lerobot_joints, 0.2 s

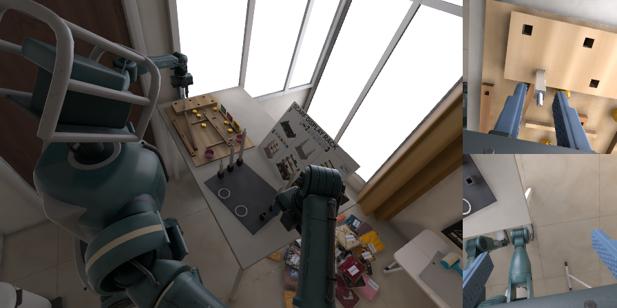R joints 107 66 -83 114 106 -109 50, 379 -300 328, -1 -2 -100, 1 -100 2, 110. L joints 90 71 -105 50 -80 78 -113, 437 643 122, 0 0 -100, 100 -3 0, 30. Torso joints 399. Base. Camera 103 -415 869, 37 56 -74, 88 -48 8
{"right_j1.pos": 107.2, "right_j2.pos": 66.0, "right_j3.pos": -82.8, "right_j4.pos": 113.9, "right_j5.pos": 106.0, "right_j6.pos": -108.9, "right_j7.pos": 50.2, "right_grip.pos": 100, "left_j1.pos": 89.6, "left_j2.pos": 70.8, "left_j3.pos": -104.7, "left_j4.pos": 50.1, "left_j5.pos": -80.5, "left_j6.pos": 78.3, "left_j7.pos": -113.2, "left_grip.pos": 28, "t1.pos": 398.6, "forward.pos": 0.0, "left.pos": 0.0, "turn_left.pos": 0.0}

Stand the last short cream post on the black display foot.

{"right_j1.pos": 107.2, "right_j2.pos": 66.0, "right_j3.pos": -82.8, "right_j4.pos": 113.9, "right_j5.pos": 106.0, "right_j6.pos": -108.9, "right_j7.pos": 50.2, "right_grip.pos": 100, "left_j1.pos": 85.1, "left_j2.pos": 69.4, "left_j3.pos": -104.6, "left_j4.pos": 48.1, "left_j5.pos": -78.4, "left_j6.pos": 74.6, "left_j7.pos": -114.4, "left_grip.pos": 28, "t1.pos": 398.6, "forward.pos": 0.0, "left.pos": -0.1, "turn_left.pos": 0.0}
